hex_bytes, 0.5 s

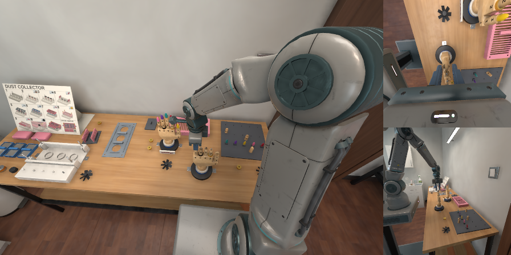R 19 555 392, 2 100 4, 8 -4 100, 25. Base. Camera 784, 0 75 66, 100 0 0

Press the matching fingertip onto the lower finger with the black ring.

5F6AF480C80D7F3920C67800800800
